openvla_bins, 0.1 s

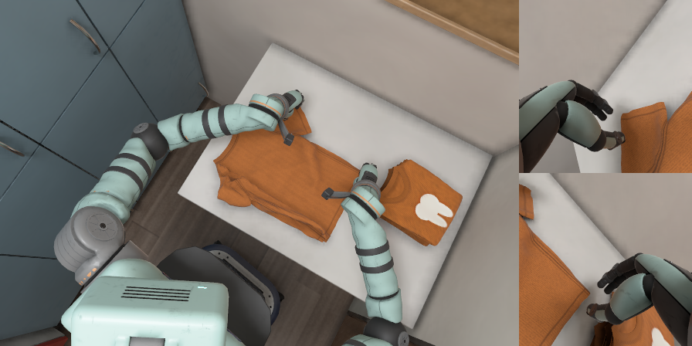R 258 20 1085, 2 20 98, 49 -86 17, 26, tips 13 20 104, 18 58 106, 3 59 105. L 84 -165 1124, 2 20 98, -64 76 -14, 29, tips 13 -18 105, 18 -60 105, 4 -60 105. Base. Camera 1146, 0 -23 -97

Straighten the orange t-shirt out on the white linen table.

128 128 128 128 128 128 84 128 128 128 128 128 128 128 128 128 128 128 128 128 128 128 92 128 128 128 128 128 128 128 128 128 138 129 127
